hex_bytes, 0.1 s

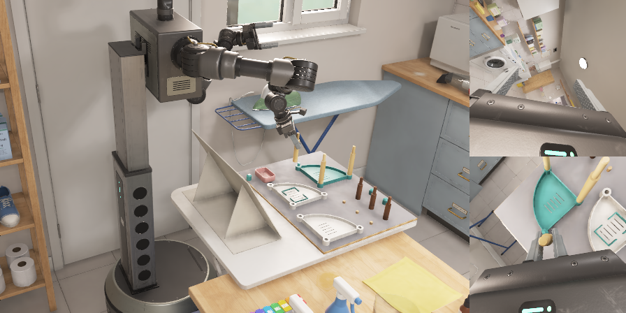R 298 969 1873, 51 86 -1, -2 0 -100, 18. L 189 612 2191, 95 -20 -22, -28 -84 -47, 110. Base. Camera 2010, 2 48 87, 100 -4 0

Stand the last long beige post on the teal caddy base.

800800800800800800FFF800800800800800800000800800800
